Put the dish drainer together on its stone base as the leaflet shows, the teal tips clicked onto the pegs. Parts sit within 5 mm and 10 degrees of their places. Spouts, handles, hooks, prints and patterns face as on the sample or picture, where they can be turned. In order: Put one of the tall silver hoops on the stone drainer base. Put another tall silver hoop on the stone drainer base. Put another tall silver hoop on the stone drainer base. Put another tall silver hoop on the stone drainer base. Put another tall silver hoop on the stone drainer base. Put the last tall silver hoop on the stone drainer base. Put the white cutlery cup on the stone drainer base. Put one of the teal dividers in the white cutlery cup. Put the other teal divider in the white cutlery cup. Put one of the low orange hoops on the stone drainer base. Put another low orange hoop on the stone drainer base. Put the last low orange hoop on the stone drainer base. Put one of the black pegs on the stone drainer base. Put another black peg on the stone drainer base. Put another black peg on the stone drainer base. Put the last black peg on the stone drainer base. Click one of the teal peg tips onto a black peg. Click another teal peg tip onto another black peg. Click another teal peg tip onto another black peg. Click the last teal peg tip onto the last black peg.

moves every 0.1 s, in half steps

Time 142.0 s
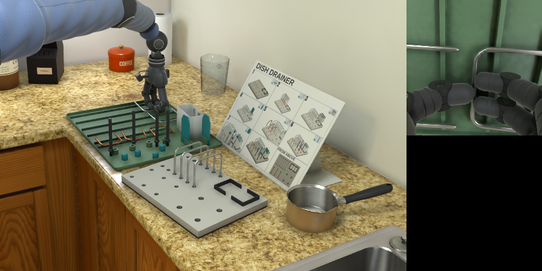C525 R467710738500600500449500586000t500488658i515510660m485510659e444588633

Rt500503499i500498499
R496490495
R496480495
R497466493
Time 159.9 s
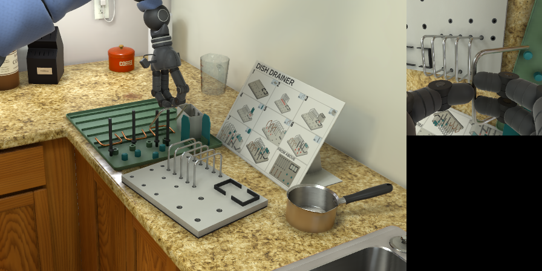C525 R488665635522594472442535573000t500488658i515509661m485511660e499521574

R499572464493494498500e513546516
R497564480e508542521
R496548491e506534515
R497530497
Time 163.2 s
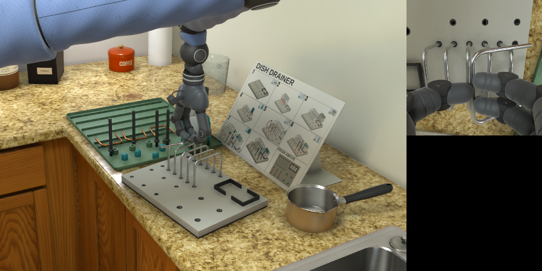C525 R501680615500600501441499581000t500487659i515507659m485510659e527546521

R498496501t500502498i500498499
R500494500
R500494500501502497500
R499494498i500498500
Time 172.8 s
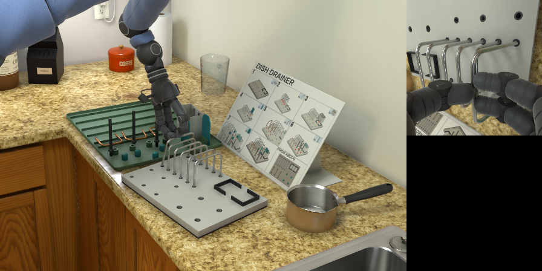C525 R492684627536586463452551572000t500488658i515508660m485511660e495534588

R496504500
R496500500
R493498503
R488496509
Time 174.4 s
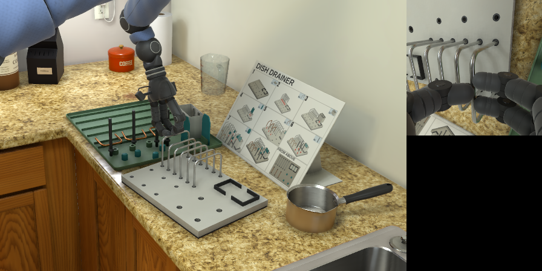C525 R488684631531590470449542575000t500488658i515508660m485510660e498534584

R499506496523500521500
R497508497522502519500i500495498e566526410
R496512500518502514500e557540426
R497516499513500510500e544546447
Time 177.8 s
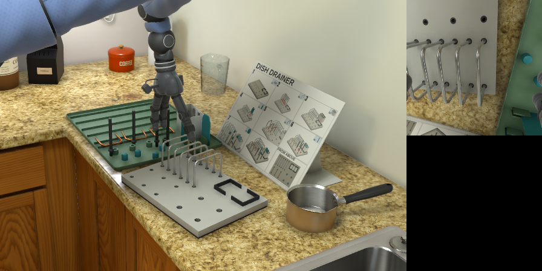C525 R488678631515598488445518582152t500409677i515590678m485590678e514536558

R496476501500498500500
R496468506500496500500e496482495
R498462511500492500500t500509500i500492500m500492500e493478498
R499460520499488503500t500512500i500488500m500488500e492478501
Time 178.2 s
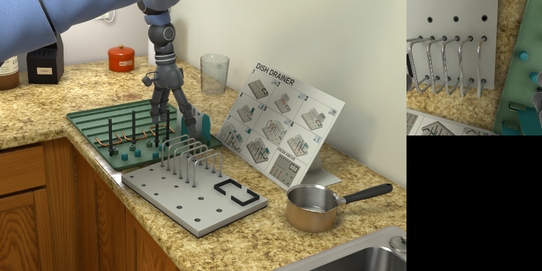C525 R488672632516598489442518580152t500411677i515588679m485588679e513531557

R502464532499482503500t500511500i500489500m500489500
R505472541500476504500t500509499i500490499m500490499
R505482547500470504500t500507500i500489500m500489500
R507488551500466504500t500506500i500489500m500489500
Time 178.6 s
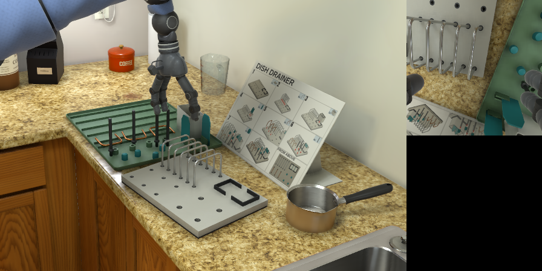C525 R490667641514599491429516569124t500425677i515572678m485572678e510528560

R506492554500464504500t500506500i500488500m500488500
R506492555500464504500t500507500i500489500m500489500e485500527
R507492557500466504500t500507500i500489500m500489500e483496528
R506492555501466504500t500508500i500488500m500488500e490510525
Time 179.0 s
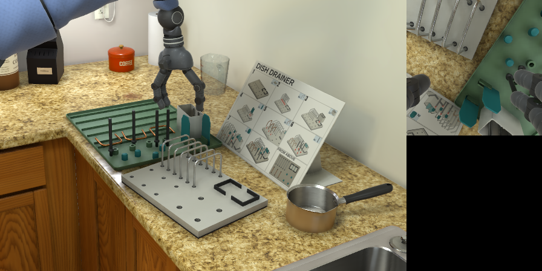C525 R491666651513599494415514550105t500432677i515560678m485559678e507527566

R506492555502464506500t500509500i500488500m500488500e502530521
R508494555500464506500t500509500i500495500m500495500e502536523
R508494555500466504500t500509500i500495500m500495500e492522529
R506494555501466504500t500509500e483510534
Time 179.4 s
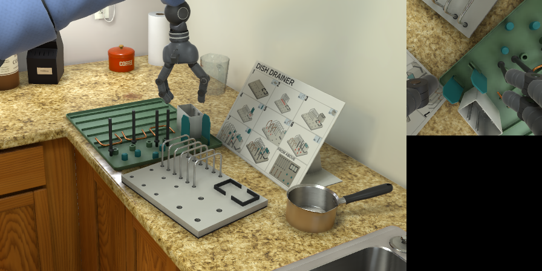C525 R494665665509600497403510524082t500444677i515548678m485548678e506531571

R505494556501464504500t500503500i500499500m500499500e481506535
R505492556502464506500t500501500i500496500m500496500e485514534
R506492555500464504500t500503500i500499500m500499500e490530534
R509494557500464504500i500498500m500498500e490534534
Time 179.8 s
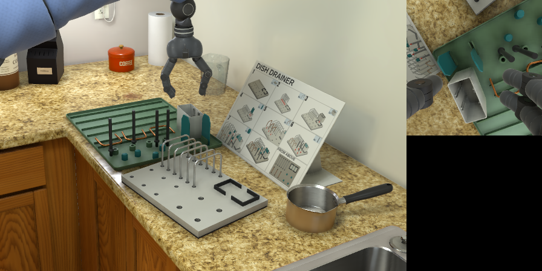C525 R496664677506600498400506497074t500449677i515545678m485545678e502533578

R509500557501466504500t500507499i500496499m500496499
R505504556502466506500t500501500i500500499m500500499
R504516550501468504500t500501500i500502500m500502500
R505530545501470504500e484548543
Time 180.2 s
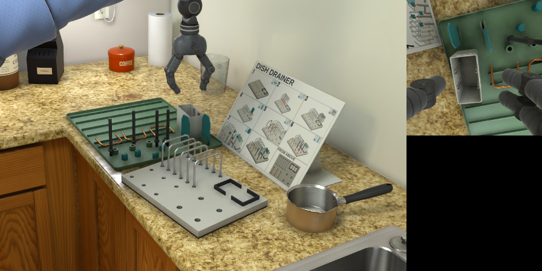C525 R498665687502600500403502475068t500453677i515543678m485543678e498537586

R504544537501476502500e491564538
R503554529501482502500
R501554519501488502500
R499546509
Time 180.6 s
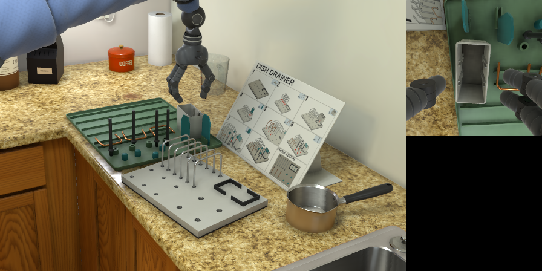C525 R499677695499600499409499459070t500453677i515545678m485545678e496548593

R497532503502498499500
R496520500
R496510500
R497502499
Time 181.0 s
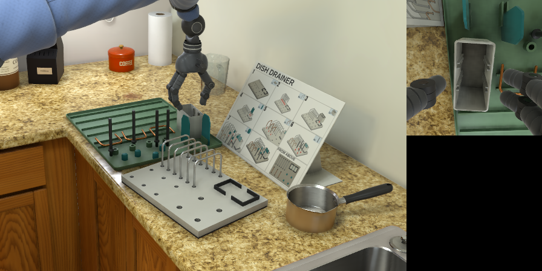C525 R499683696500600500409500458070t500453677i515545678m485545678e496552594

hold
hold
hold
R497508499
R498522501
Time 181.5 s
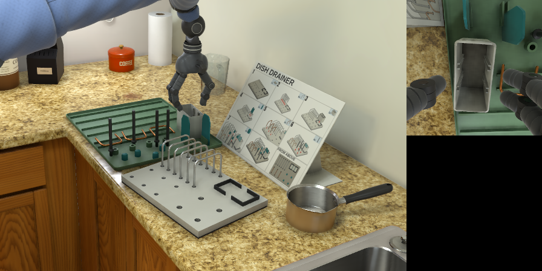C525 R499684696500600500409500458070t500453677i515545678m485545678e496552594

R498532501
R496534500
R497528499
R497520499
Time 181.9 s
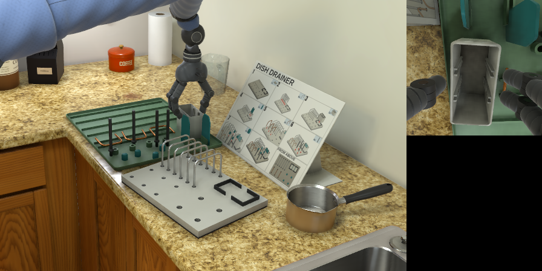C525 R499691696500600500409500458070t500453677i515545678m485545678e496557595

hold
hold
R497496499
Rt500504500i500496500m500496500
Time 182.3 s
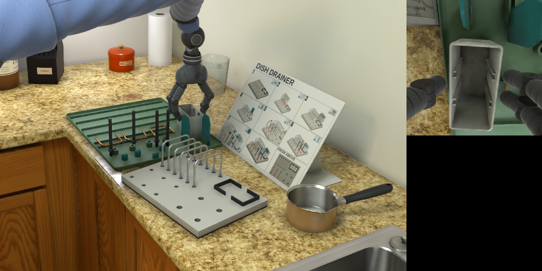C525 R499692696500600500409500458070t500453677i515545678m485545678e496558595

Rt500505500i500495500m500495500
Rt500505500i500495500m500495500
Rt500505500i500495500m500495500
Rt500505500i500495500m500495500
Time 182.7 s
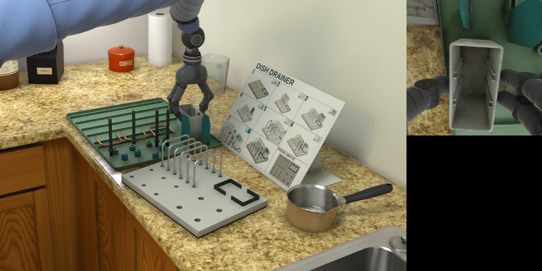C525 R499692696500600500409500458059t500458677i515540678m485540678e496558595

Rt500505500i500495500m500495500
Rt500505500i500495500m500495500
Rt500501500i500499500m500499500
Rt500505499i500497499m500497499
Rt500509498i500494499m500494499
Rt500511497i500492498m500492498
hold
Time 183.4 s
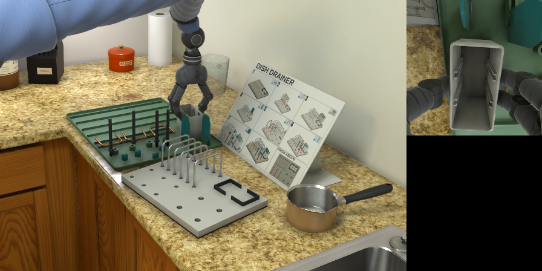C525 R499692696500600500409500458052t500462677i515537678m485537678e496558595

Ri500491498m500491498
Rt500510498
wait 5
R497494499
hold
R497496499
hold
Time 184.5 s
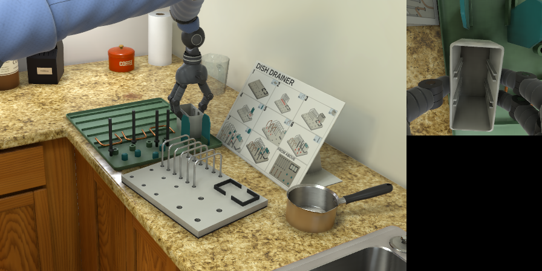C525 R500692696500600500409500458051t500462676i515536678m485536678e496558595

R497492499
R497484499
R496468500
R495450498e493474503
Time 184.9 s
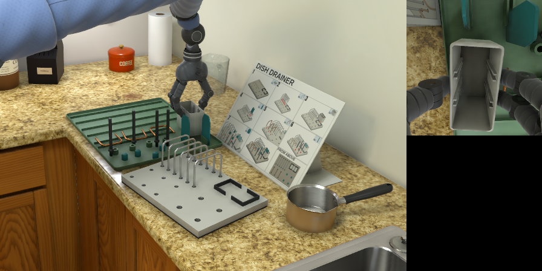C525 R500688696500600500409500458051t500462676i515536678m485536678e496557595

R496428500
R496410500
R497398497
R498388494
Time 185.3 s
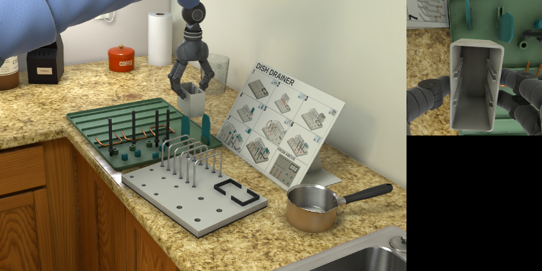C525 R500669696500600501409500458051t500462676i515536678m485536678e496545591

R499390487e490438487
R503396475499498498500
R508408460499496498500
R514426443500496500500
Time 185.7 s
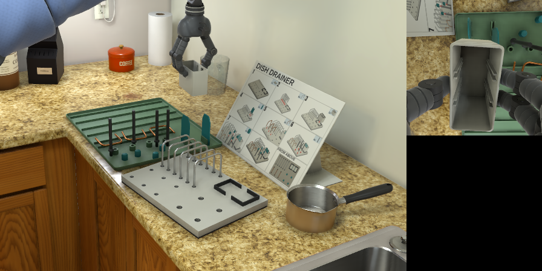C525 R501649689501600501410501456051t500462676i515536678m485536678e497531584

R519446428500496500500
R524466411500494500500
R526486402500492500500
R529500397502494499500e547494407
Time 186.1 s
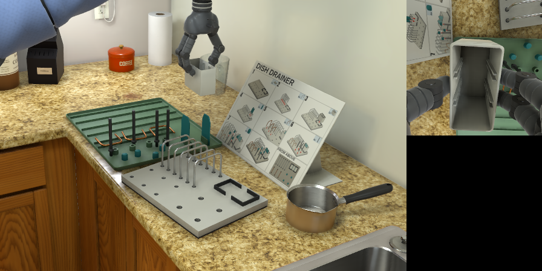C525 R507644671501600502412502452051t500462676i515536678m485536678e506525566

R529508392502494499500e544496404
R527512393502492499500
R527512393500492500500
R529514392500494500500
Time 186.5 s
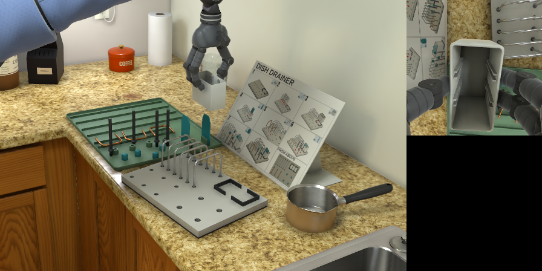C525 R514647648502600504415504448051t500462676i515536678m485536678e515525543

R529514392502494499500e533514397
R528514395502492499500e527514399
R527514393502492499500e524518396
R528512395500492500500
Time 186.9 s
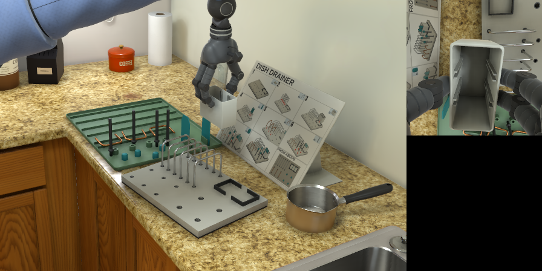C525 R520650625502600507418505443051t500462676i515536678m485536678e522527520

R529514392500494500500
R528518395502494499500
R527526397502494499500e516552391
R526534402501492497500e515568395
